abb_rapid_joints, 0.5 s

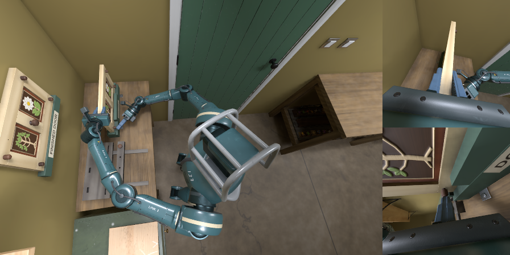R joints 43 45 -60 72 -32 40 -21, 578 -167 81, 44 87 -24, 11 -32 -94, 0. L joints 89 -5 -90 42 -57 38 -41, 633 -190 259, 28 -80 -52, -94 -33 -1, 22. Torso joints 444. Base. Camera 200 132 1132, -6 -36 -93, -97 -19 13
T_ROB_R: MoveAbsJ [43.0,45.3,-59.8,72.0,-32.5,40.0,-20.9], vmax, fine, tool0;
T_ROB_R: g_MoveTo 0.0;
T_ROB_L: MoveAbsJ [88.8,-4.7,-90.3,42.4,-57.1,37.8,-40.8], vmax, fine, tool0;
T_ROB_L: g_MoveTo 21.7;
Set_torso [443.9];
Set_base [0.0,0.0,0.0];

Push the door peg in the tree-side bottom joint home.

T_ROB_R: MoveAbsJ [45.0,43.1,-60.2,69.0,-33.0,40.2,-20.2], vmax, fine, tool0;
T_ROB_R: g_MoveTo 0.4;
T_ROB_L: MoveAbsJ [88.5,-5.1,-89.9,41.3,-56.8,38.3,-41.6], vmax, fine, tool0;
T_ROB_L: g_MoveTo 9.8;
Set_base [-0.2,-0.1,0.0];
